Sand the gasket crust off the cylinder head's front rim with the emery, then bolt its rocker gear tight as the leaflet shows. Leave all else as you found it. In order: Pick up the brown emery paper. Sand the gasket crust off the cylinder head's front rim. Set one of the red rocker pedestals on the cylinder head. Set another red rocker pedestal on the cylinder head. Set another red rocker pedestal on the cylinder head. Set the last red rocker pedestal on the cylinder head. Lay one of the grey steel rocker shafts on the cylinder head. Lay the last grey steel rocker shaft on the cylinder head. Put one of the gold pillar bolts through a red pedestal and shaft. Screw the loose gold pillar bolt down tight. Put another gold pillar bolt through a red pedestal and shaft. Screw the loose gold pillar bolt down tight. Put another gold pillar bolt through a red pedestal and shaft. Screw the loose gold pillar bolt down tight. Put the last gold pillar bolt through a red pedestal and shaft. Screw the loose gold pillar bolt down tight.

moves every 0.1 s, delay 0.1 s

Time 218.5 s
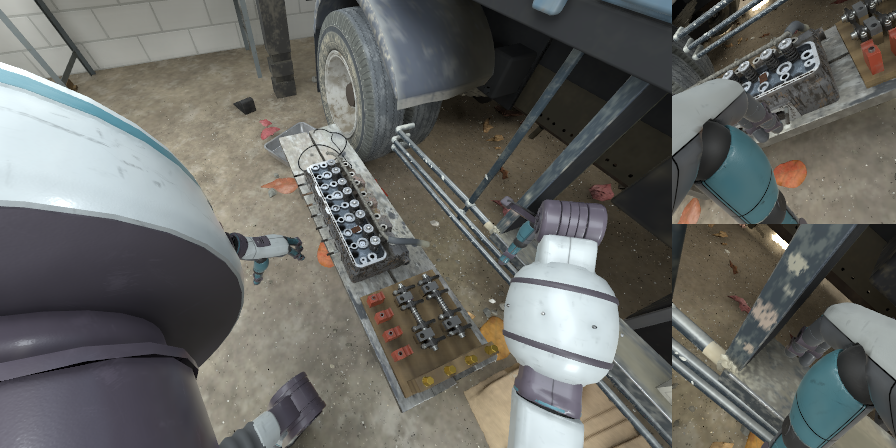C555 R622653339500600500581500559119t521486652i530630654m506630655e569635218 L458677335501600500419501441119t521513652i530370654m506370654e343585266 E554555

hold
R498500495500499500500e505500492
R495500488501497501500e514500480
R492501479501495501500e522499466
R488502471501494502500e523499457
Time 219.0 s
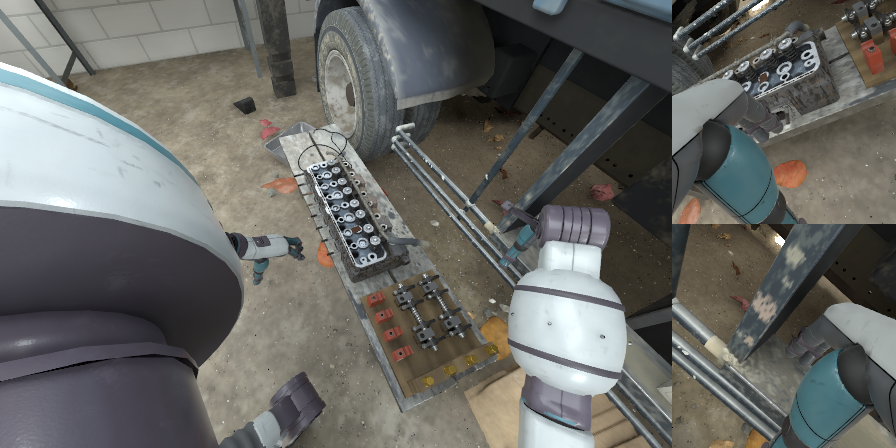C556 R621651335500600501580500560119t521486652i530630654m506630655e571633214 L459675335501600500418501442119t521513652i530370654m506370654e343582267 E554555

R484502464501492503500e514503453
R481503458502490504500e504508450
R480503455502490505500e499509448
R480503453502490504500
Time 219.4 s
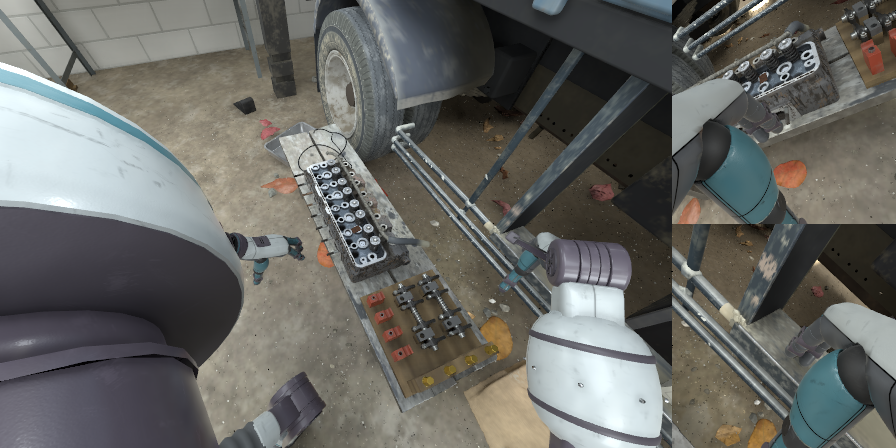C556 R613654320496600503571500570119t521486652i530630654m506630655e577637196 L458677335501600500419501441119t521513652i530370654m506370654e343585266 E554555

R479503453502489504500
R479503453501489504500
R479503453501489505500
R479503453501489505500
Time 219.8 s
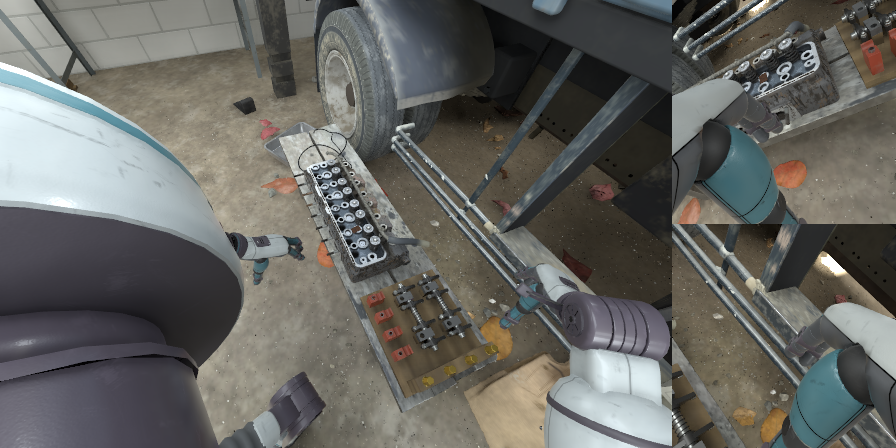C555 R605655301492600505560501580119t521486652i530630654m506630655e576639173 L458677335501600500419501441119t521513652i530370654m506370654e343585266 E554555

R480503453502489504500
R480503454502490504500
R479503454502490504500e497484444
R479503454501489504500
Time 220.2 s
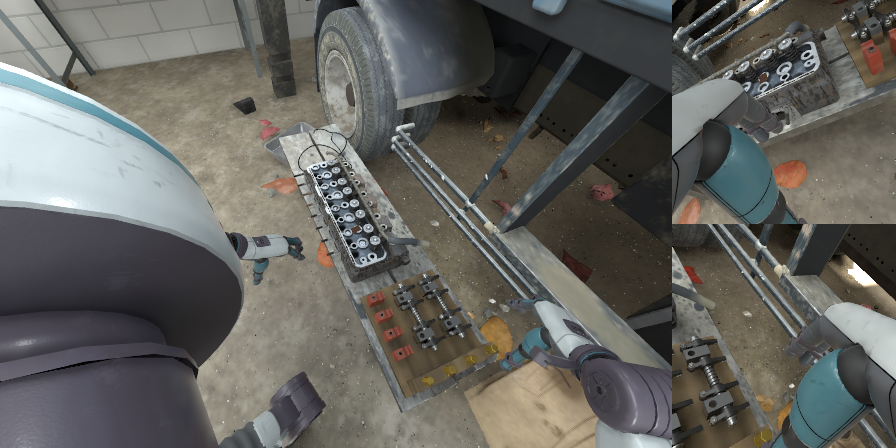C555 R596656282486599506547501588119t521486652i530630654m506630655e573636150 L458677335501600500419501441119t521513652i530370654m506370654e342585266 E554555

R481502456501490504500
R483502462501491504500
R486502469501493503500
R490502476501494503500
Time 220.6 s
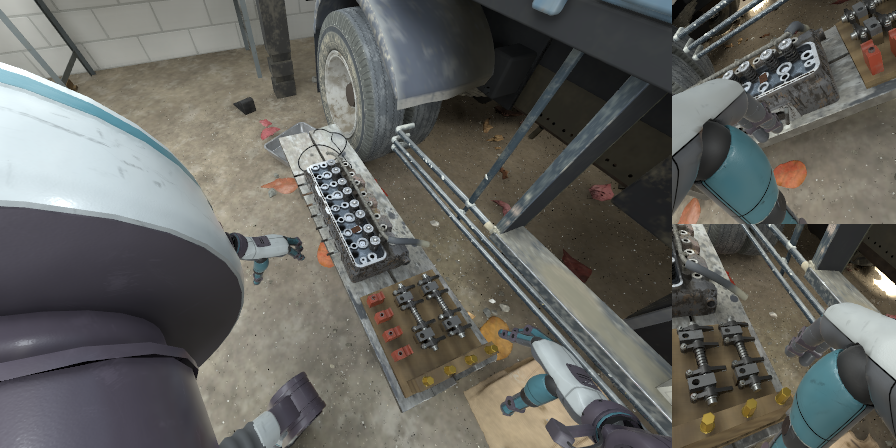C555 R588657265481598506535501594119t521486652i530630654m506630655e572628128 L458677335501600500419501441119t521513652i530370654m506370654e343585266 E554555

R494501485
hold
hold
R500500500
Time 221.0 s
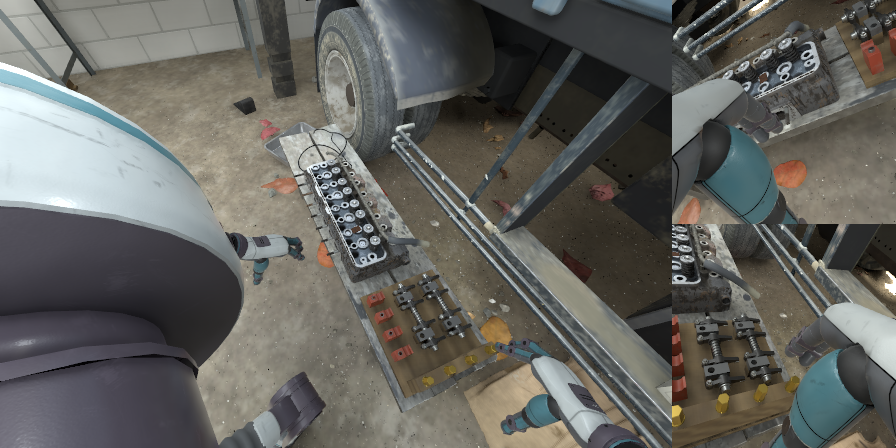C555 R586658260479598506531501595119t521486652i530630654m506630655e571624120 L458677335501600500419501441119t521513652i530370654m506370654e343585266 E554555

hold
B500503500
B499506500
B499509500
B498512500
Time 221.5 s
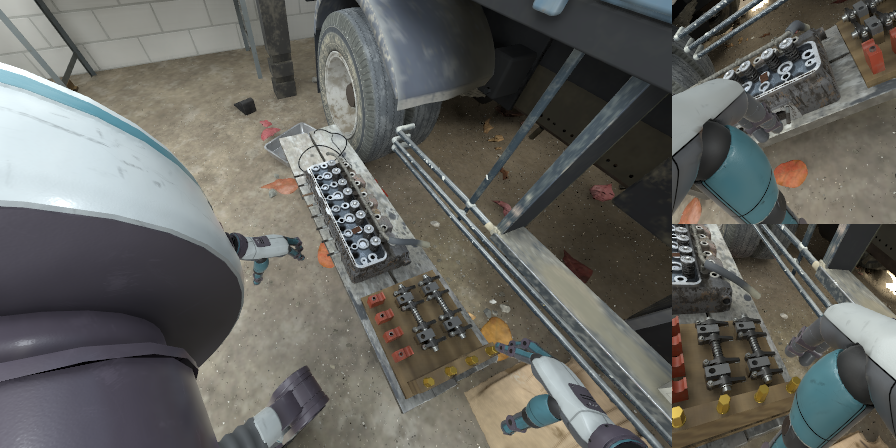C555 R585655259479598506532501595119t521486652i530630654m506630655e569621120 L458675336501600501418501442119t521513652i530370654m506370654e342583268 E554555

B498515501
B498517501
B498519501
B497522500
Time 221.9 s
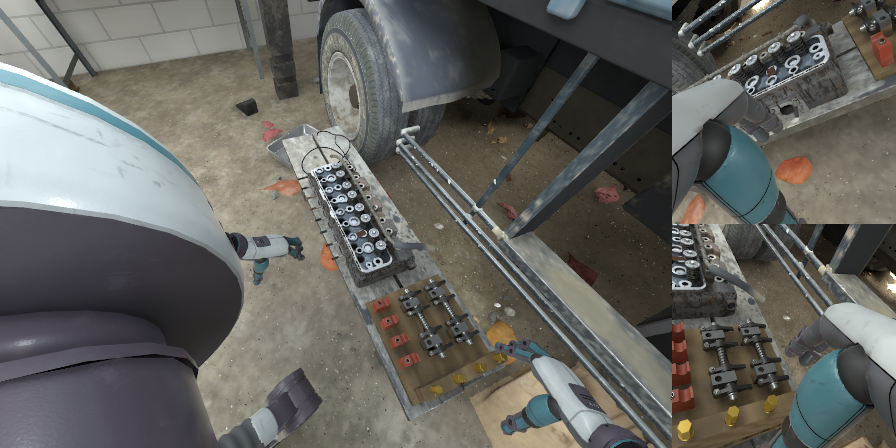C555 R587653258479598506532501595119t521486652i530630654m506630655e571618119 L460672335501600501418501442119t521513652i530370654m506370654e344580267 E554555

B497525500
B496527500
B496529501
B496531501
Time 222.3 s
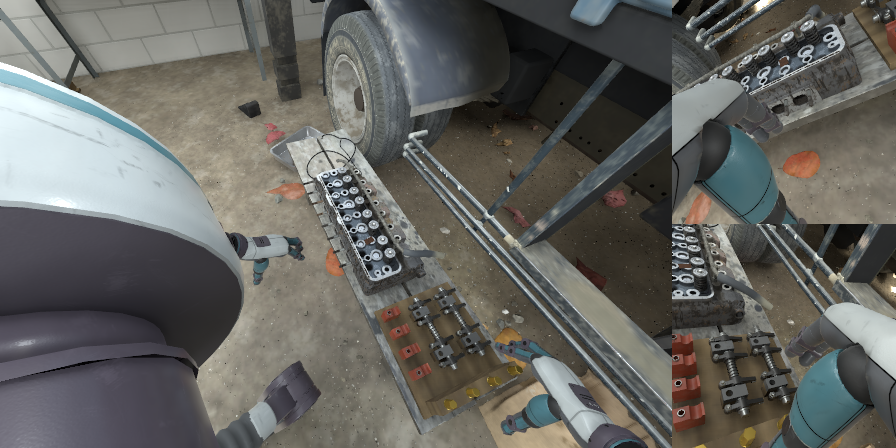C555 R586654260479598505530501595119t521486652i530630654m506630655e574620120 L458674334501600500420501441119t521513652i530370654m506370654e344582264 E554555

B496533501
B496535501
B495537501
B495538501
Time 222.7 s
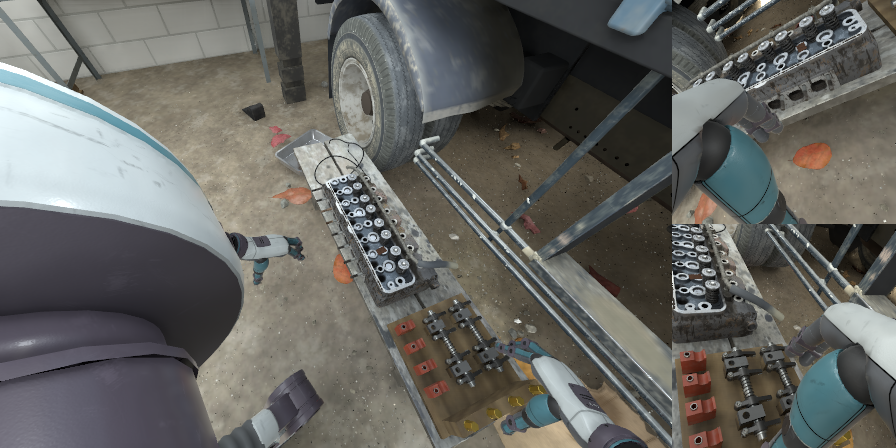C555 R585654259479598506531501595119t521486652i530630654m506630655e571619120 L457673334501600500419501441119t521513652i530370654m506370654e342581265 E554555

B495539501
B495540501
B495540501
B495541501
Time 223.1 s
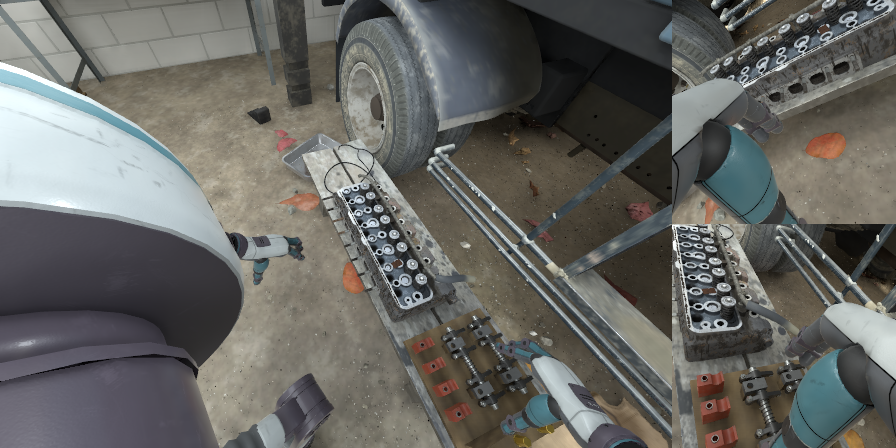C556 R583655258479598506533501595119t521486652i530630654m506630655e566621119 L456675335501600500418501443119t521513652i530370654m506370654e340583268 E554555

B494541501
B494542501
R500500500 B495542501
B495541501
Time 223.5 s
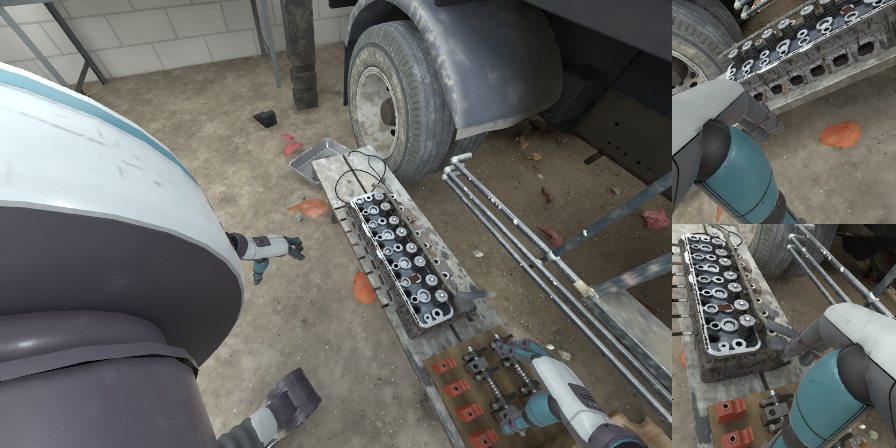C556 R582655256479598506533501594119t521486652i530630654m506630655e565621117 L456675333501600500418501443119t521513652i530370654m506370654e339583266 E554555

B495540501
B495540501
B495539501
B495538500
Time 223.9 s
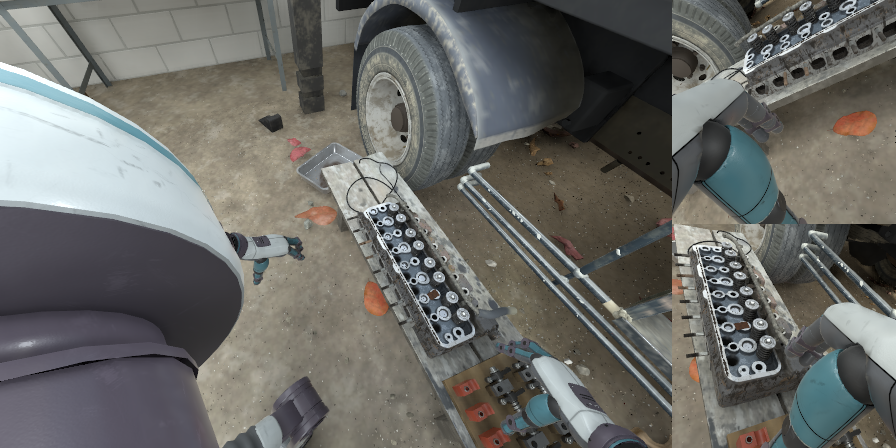C556 R586655259479598506531501595119t521486652i530630654m506630655e571620120 L458674334501600500419501442119t521513652i530370654m506370654e343582265 E554555

B495537500
B495535501
B496533501
B496531501
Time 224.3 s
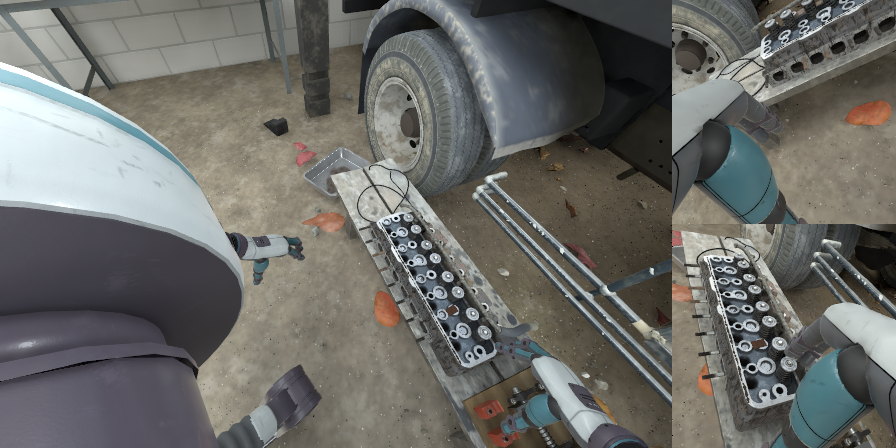C556 R585653259479598506532501595119t521486652i530630654m506630655e570619119 L458673335501600500419501442119t521513652i530370654m506370654e342580267 E554555

B496530501
B496528501
B497525500
B497523500
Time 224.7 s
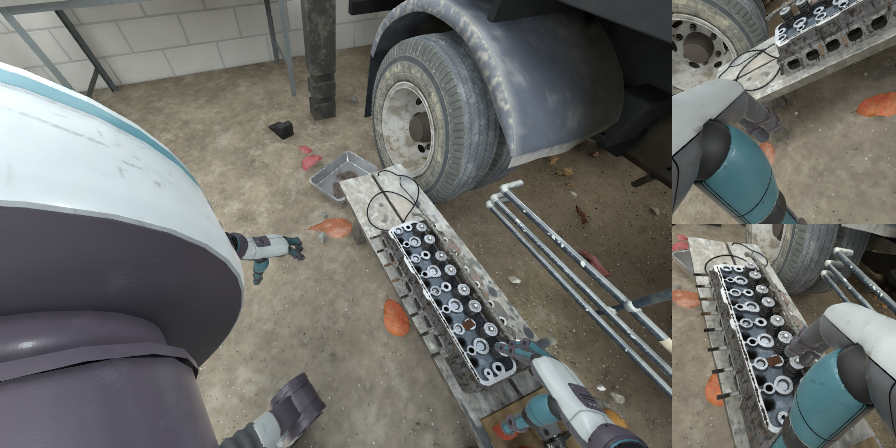C555 R580654256479598506531501595119t521486652i530630654m506630655e566620116 L453674331501600500419501442119t521513652i530370654m506370654e337582262 E554555

B497520501
B498518501
B498515500
B499512500
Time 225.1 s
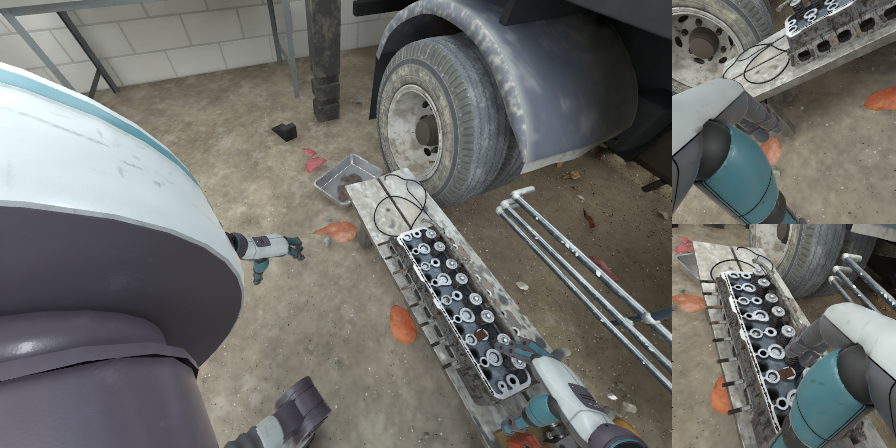C556 R584653258479598506532501595119t521486652i530630654m506630655e569619119 L457673334501600500419501442119t521513652i530370654m506370654e341581266 E554555

B499509500
B499506500
B499503500
hold
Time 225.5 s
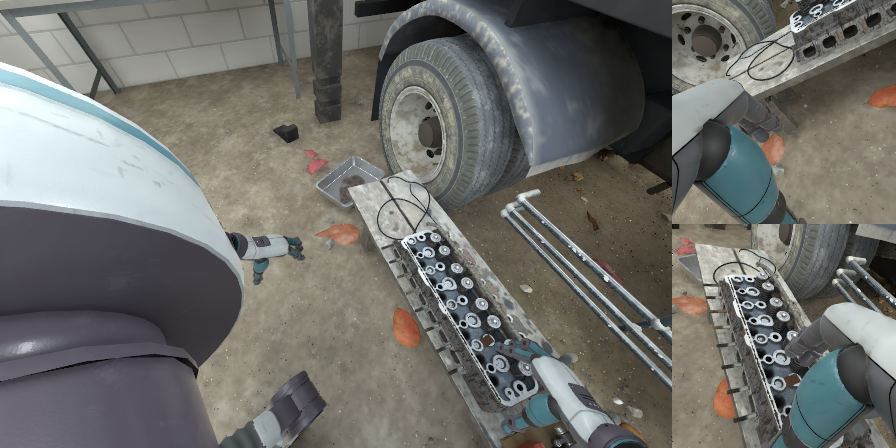C556 R591656260479598505531501595119t521486652i530630654m506630655e577622121 L463676335501600500419501441119t521513652i530370654m506370654e348583266 E554555

hold
hold
hold
E498500
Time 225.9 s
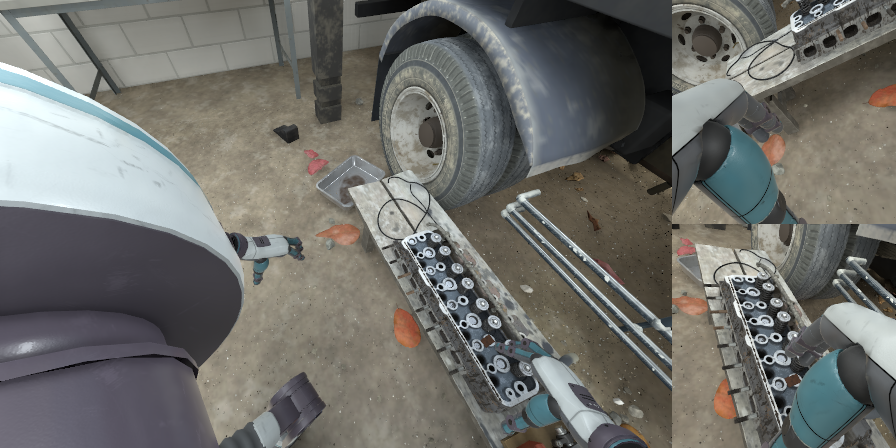C555 R591656260479598506531501595119t521486652i530630654m506630655e577622121 L463676335501600500419501441119t521513652i530370654m506370654e348583266 E554555

E484500
E456500
E422500
E389500
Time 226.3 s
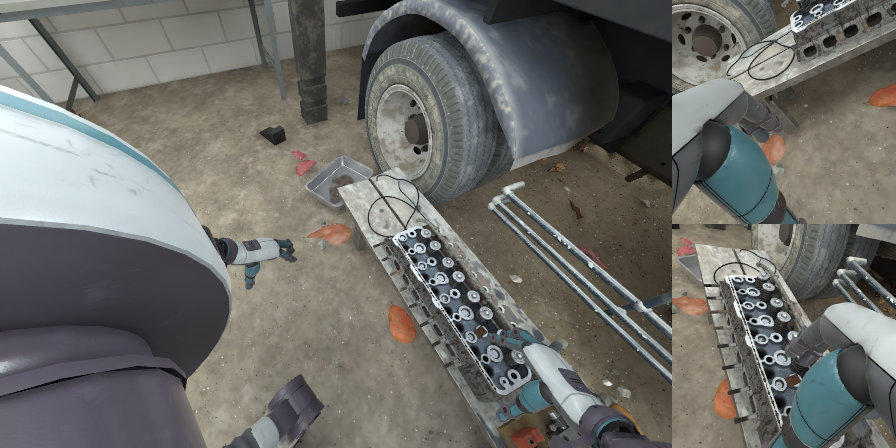C556 R586655263479598504525501597119t521486652i530630654m506630655e581621123 L453675330501600501423501436119t521513652i530370654m506370654e343582253 E549555

E366500
E356500
E360500
E377500
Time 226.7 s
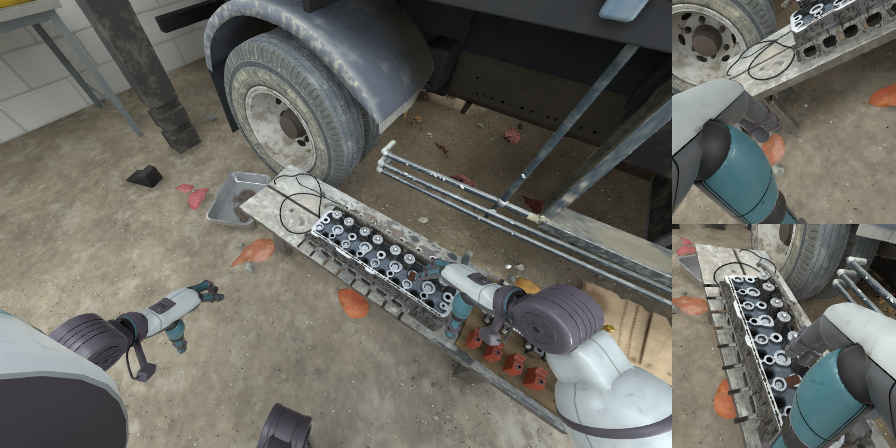C555 R560654298479598494476501597119t521486652i530630654m506630655e621620173 L412673295500600501462501407119t521513652i530370654m506370654e350581176 E518555

E406500
E442500
hold
hold
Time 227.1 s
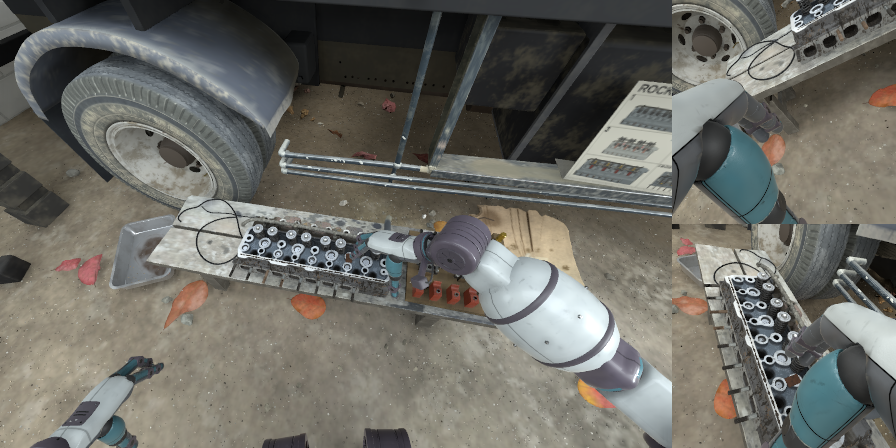C554 R523652320484598485438501578119t521486652i530630654m506630655e632618232 L391671255500600501505501400119t521513652i530370654m506370654e385579120 E496555

hold
hold
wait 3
Rt522511503i501509497m500504500
Rt559547496i503525488m500520496
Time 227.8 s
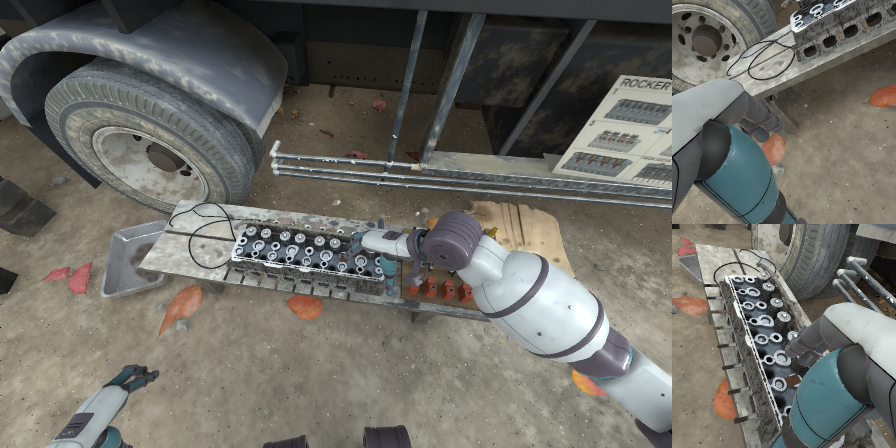C554 R520652321484598485435501576119t522486652i530630654m506630655e632618237 L390671251500600501508501400119t521513652i530370654m506370654e390579116 E494555

Rt574584475i505536478m500538488
Rt549608450i507540469m500548477
Rt499601442i505525477m501534480
Rt475566460m501520485
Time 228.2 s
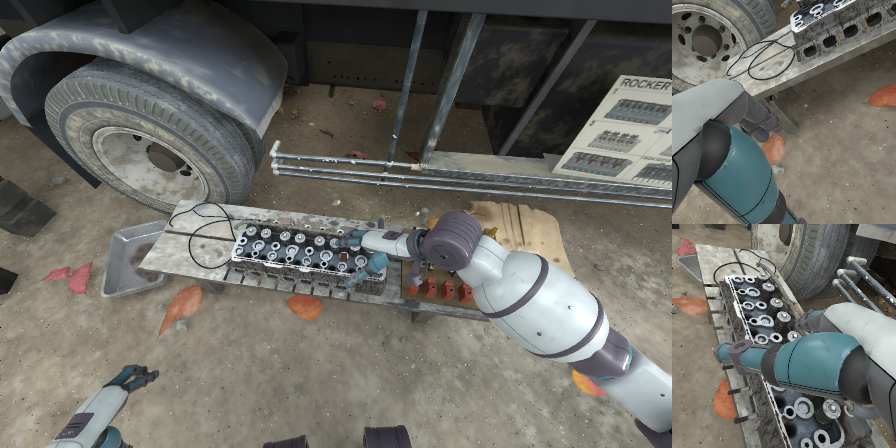C554 R520652321484598485435501576073t601580621i536671628m506675639e632618237 L390671251500600501508501400119t521513652i530370654m506370654e390579116 E494555

Rt481529480i501503495m500510491
Rt490509494m500506494
R501501500t494503499i500501499
R504507498
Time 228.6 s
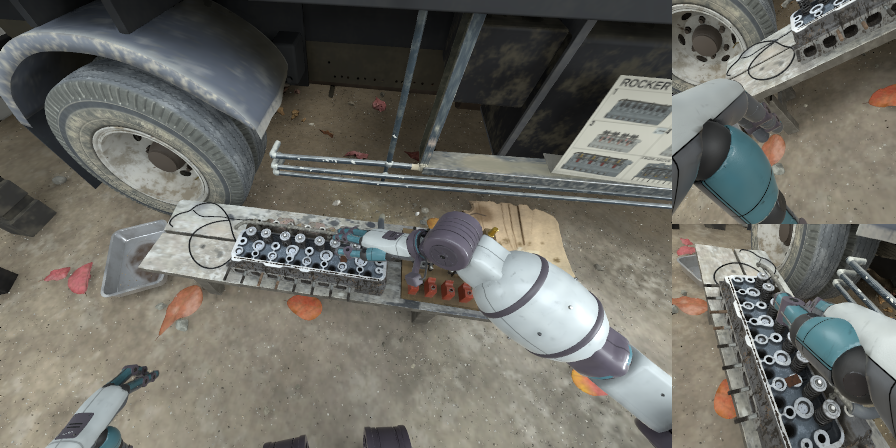C554 R520652321484598485435501576037t577626591i538677619m506689626e632618237 L390671251500600501508501400119t521513652i530370654m506370654e390579116 E494555

R506515497500501500500t496501502
R507525497t499500500
R506533498500501500500
R503541499t500501499
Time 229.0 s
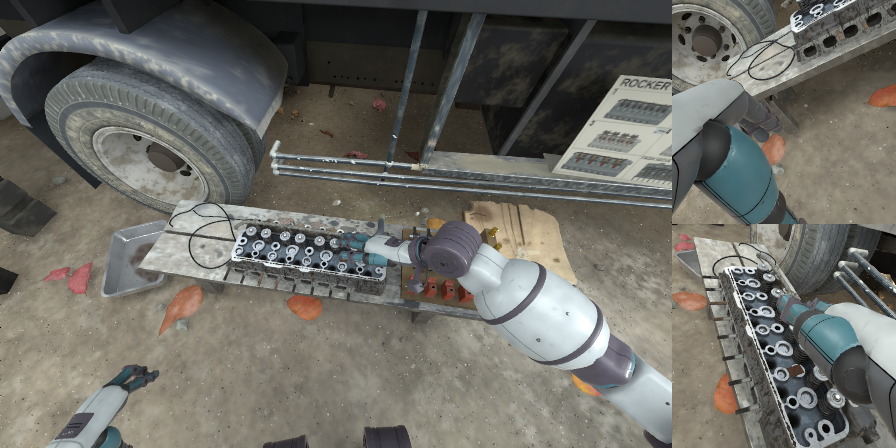C554 R522659321484598485435501576035t572628592i538677619m506690626e633617234 L390671251500600501508501400119t521513652i530370654m506370654e390579116 E494555

R501545499
R500541499
R501535500
R500526500
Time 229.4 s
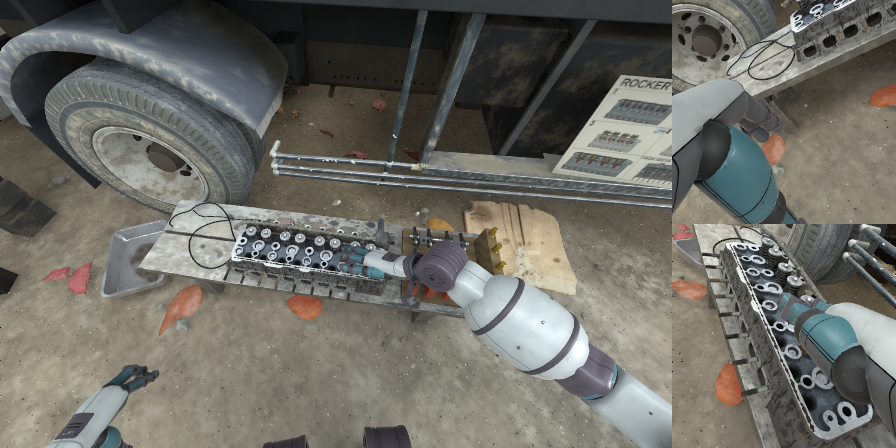C554 R523677320484597484436502577035t573628592i538677619m506690626e631620229 L390671251500600501508501400119t521513652i530370654m506370654e390579116 E494555

R500518500
R500509500
hold
hold
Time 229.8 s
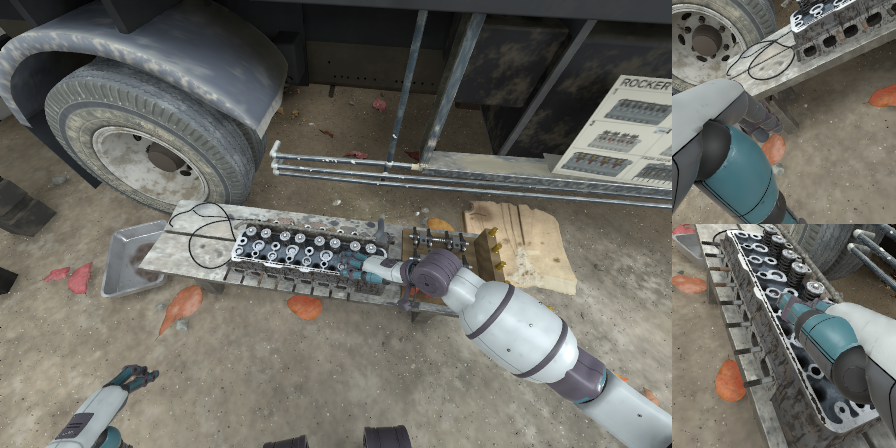C554 R523683320484598485436501577035t573628592i538677619m506690626e629622228 L390671251500600501508501400119t521513652i530370654m506370654e390579116 E494555

hold
R500501500
R499504501
R498508501
R499512501
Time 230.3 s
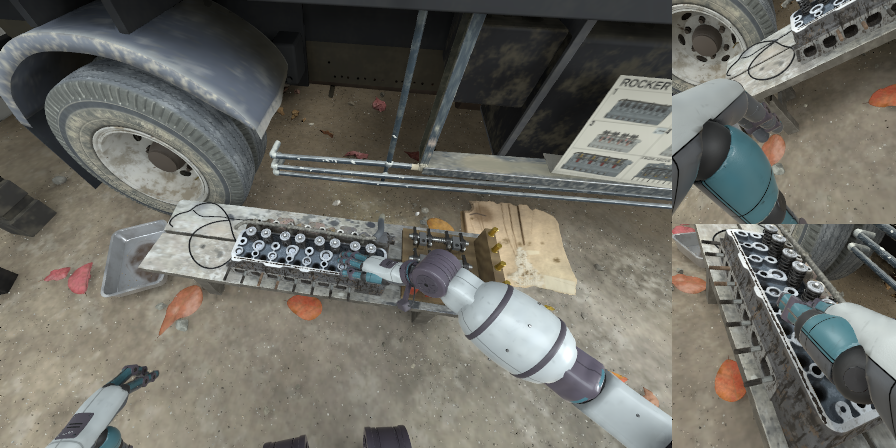C554 R523684320484598485436501577035t573628592i538677619m506690626e628622228 L390671251500600501508501400119t521513652i530370654m506370654e390579116 E494555

R500513500
R500512500
R500510500
R500509500
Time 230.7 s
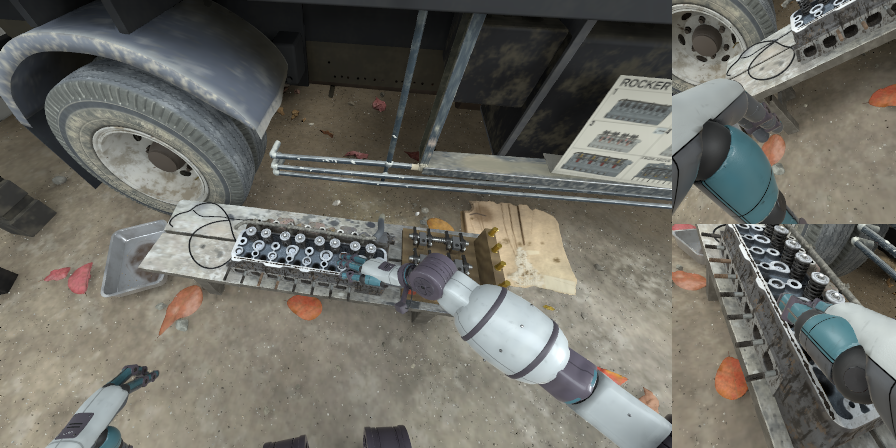C554 R522689320484598485436501577035t573628592i538677619m506690626e627624227 L390671251500600501508501400119t521513652i530370654m506370654e390579116 E494555

R500506500
R500504500
hold
hold
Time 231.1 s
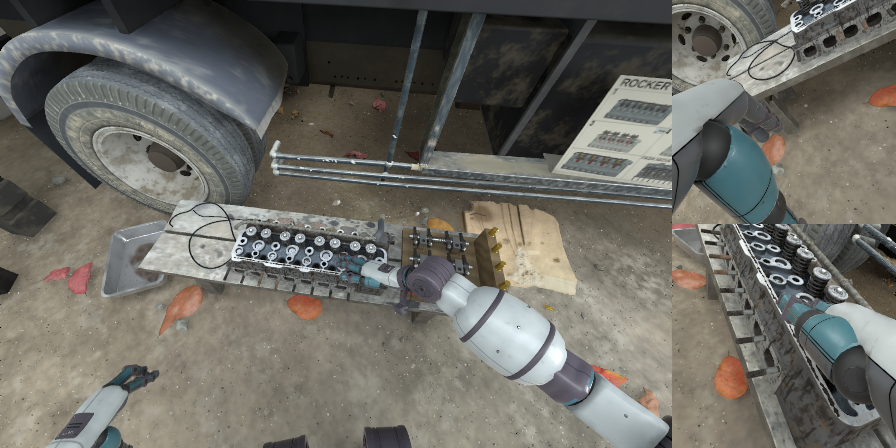C554 R522692321484598485436501577036t573628592i538677619m507691624e626624227 L390671251500600501508501400119t521513652i530370654m506370654e390579116 E494555

Rm499498502
hold
R500501500m499498503
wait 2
Rm499497503
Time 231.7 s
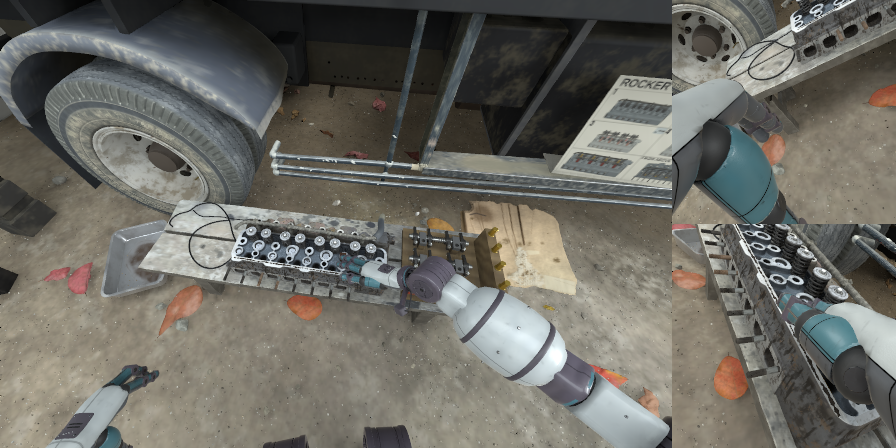C554 R522692321484598486436500577036t573628592i538677619m506691625e626624227 L390671251500600501508501400119t521513652i530370654m506370654e390579116 E494555

R500501501m499497503
R500501503
R501501504m499497503
R501502505m499497503
R501502506m499497503
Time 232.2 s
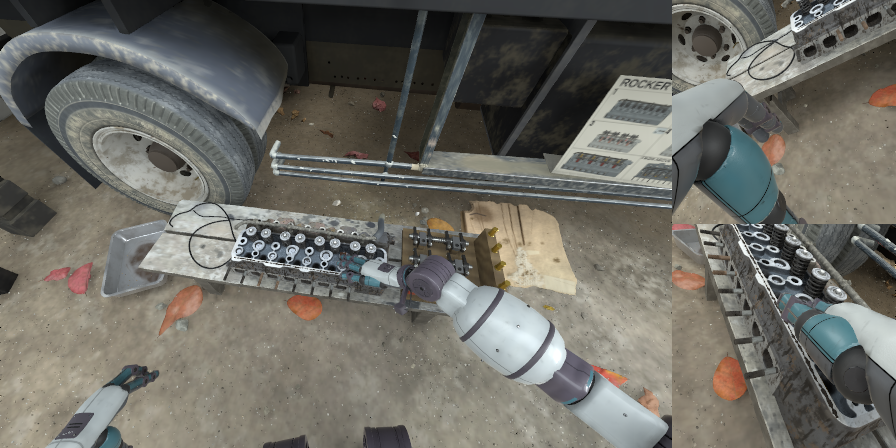C554 R523692322483598486436500577035t573628592i538677619m507690625e626624227 L390671251500600501508501400119t521513652i530370654m506370654e390579116 E494555

R500501506
R500501504
R500501502m498497503
hold
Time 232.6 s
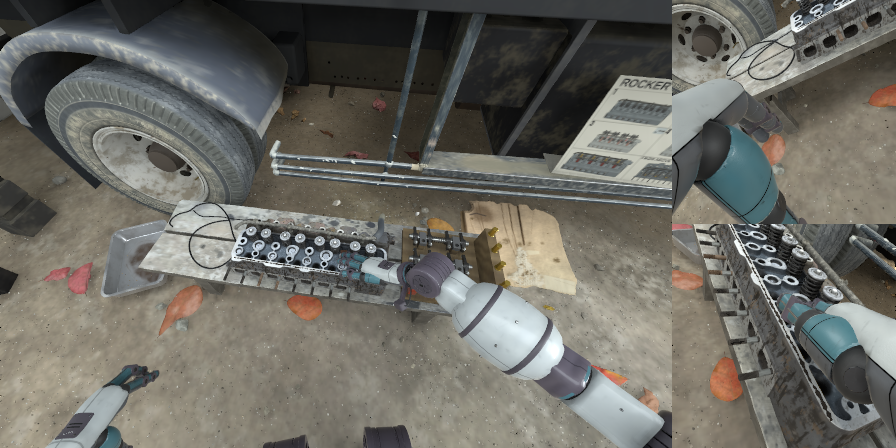C554 R523692324483598486436500577035t573628592i538677619m507689626e626624229 L390671251500600501508501400119t521513652i530370654m506370654e390579116 E494555

hold
Rm499498503
R500503500
hold
R500503500
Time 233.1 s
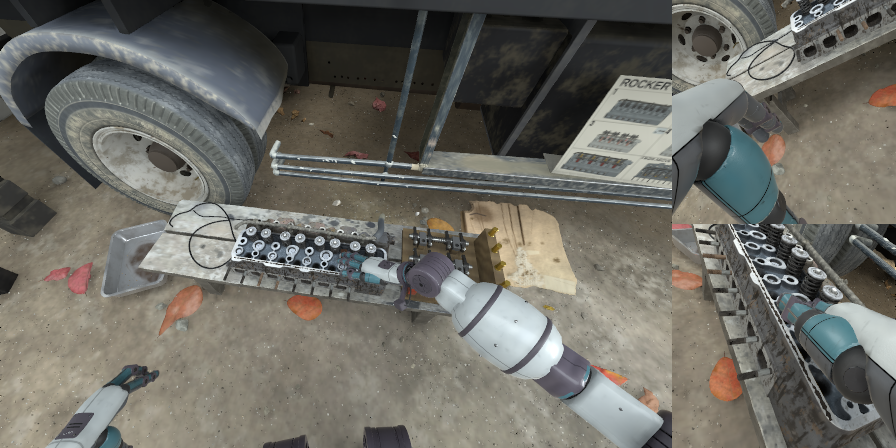C554 R523692324483598486436500577035t573628592i538677619m506690625e626624229 L390671251500600501508501400119t521513652i530370654m506370654e390579116 E494555

R500503500
R500503500m499497504
R500504500
hold
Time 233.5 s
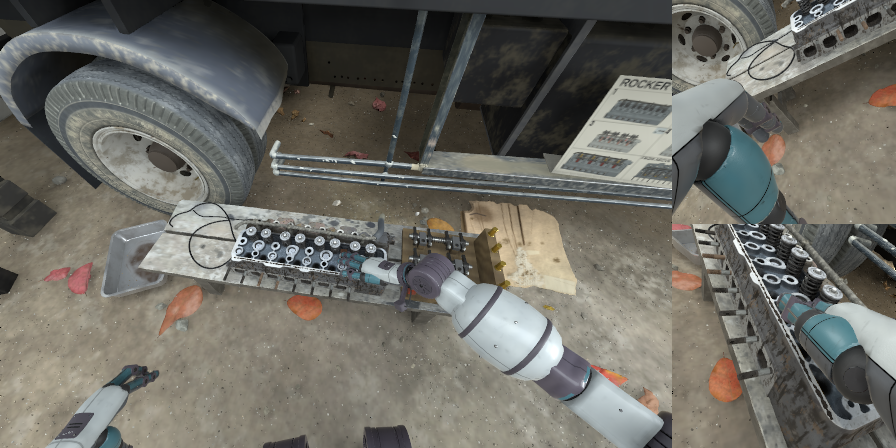C554 R523692324483598487436499577036t573628592i538677619m506691625e626624229 L390671251500600501508501400119t521513652i530370654m506370654e390579116 E494555

Rm499496505
R500504500
Rm499495505
Rm499496503
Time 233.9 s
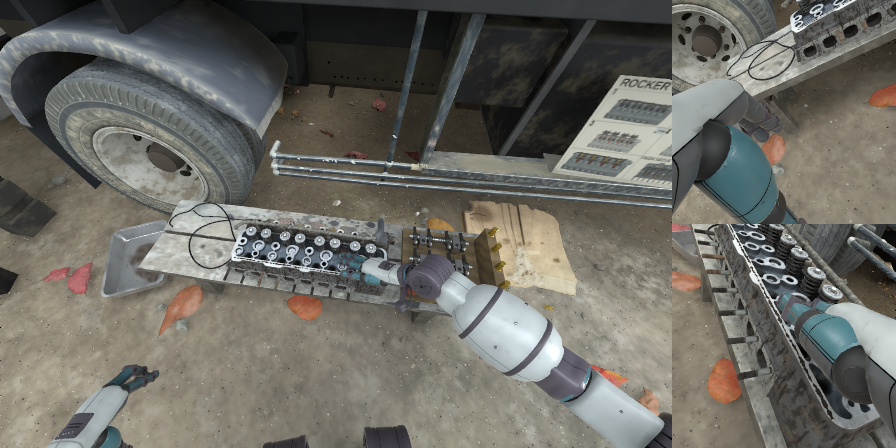C554 R523693324482598488436498577036t573628592i538677619m506691625e626625228 L390671251500600501508501400119t521513652i530370654m506370654e390579116 E494555

Rm499496504
Rm499495505
R500503500
Rm499494506
Rm499494507
R500502499
R500500499m498493508
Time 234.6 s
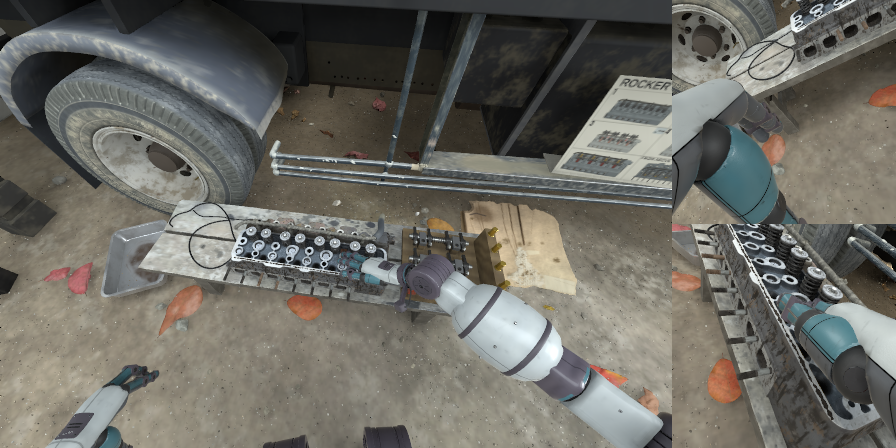C554 R523693324482598487436498577035t573628592i538677619m506690624e626625228 L390671251500600501508501400119t521513652i530370654m506370654e390579116 E494555

R500499499m499494507
R500497500
R500496500
R500495500
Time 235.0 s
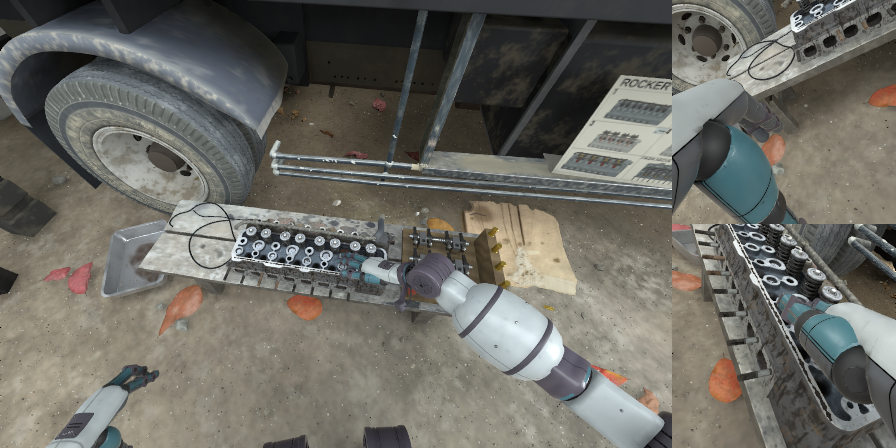C554 R523692324483598487436499577034t573628592i538677619m506688628e626624228 L390671251500600501508501400119t521513652i530370654m506370654e390579116 E494555

R500495500
R500496500m500498502
R500497500m501500500
Rm500501499
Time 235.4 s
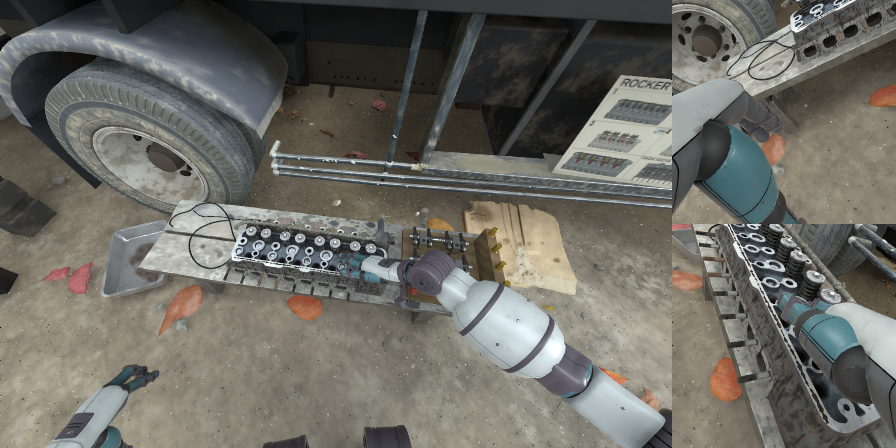C554 R523690324484598485436501577033t573628592i538677619m505685631e626624229 L390671251500600501508501400119t521513652i530370654m506370654e390579116 E494555

Rm500503497
Rm500503496
Rm501503496
R500500502
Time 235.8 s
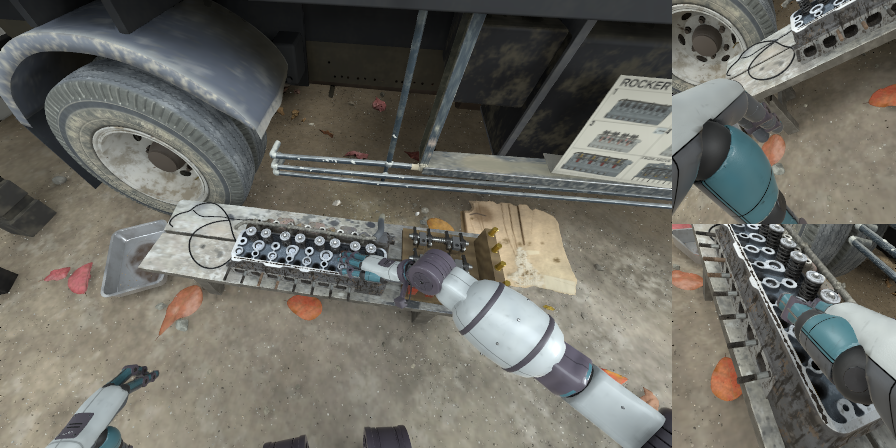C554 R523689324484598485436501577034t573628592i538677619m506688627e626624230 L390671251500600501508501400119t521513652i530370654m506370654e390579116 E494555

R501501505
R501502506
hold
R500502501
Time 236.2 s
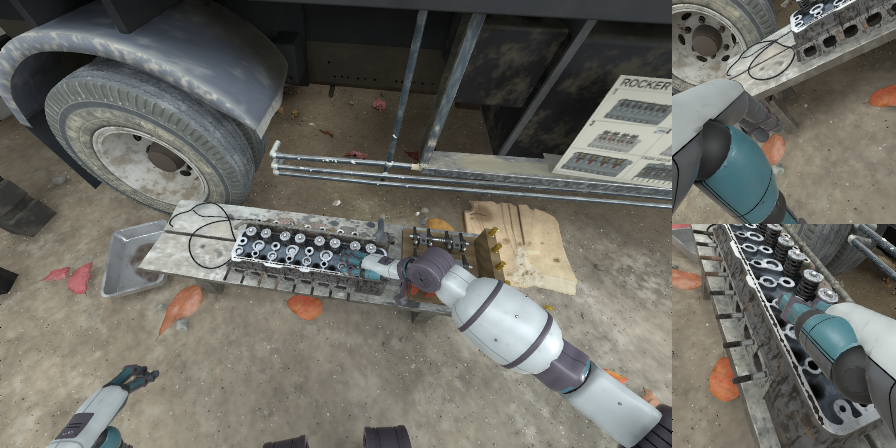C554 R523690325484598485436501577035t573628592i538677619m507689626e626624231 L390671251500600501508501400119t521513652i530370654m506370654e390579116 E494555

R500504500
R500506500
R500506500
R500505500
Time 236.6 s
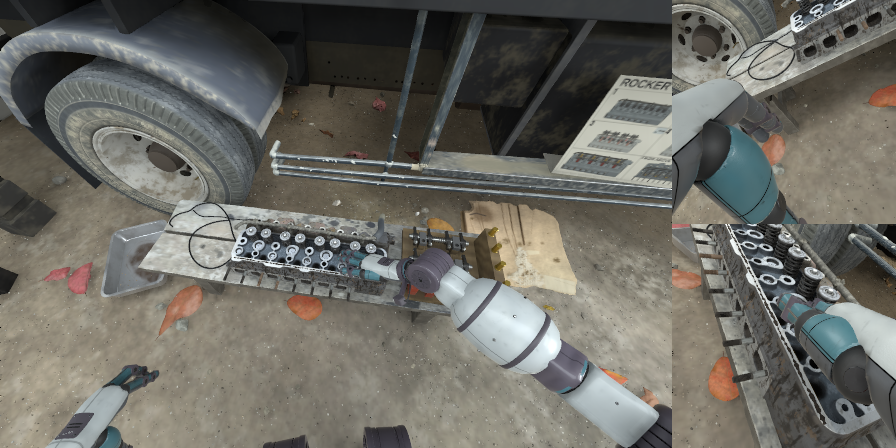C554 R523692326484598485436501577035t573628592i538677619m507690625e625624231 L390671251500600501508501400119t521513652i530370654m506370654e390579116 E494555

R500504500m499499502
hold
Rm498497504
hold
Rm498496504
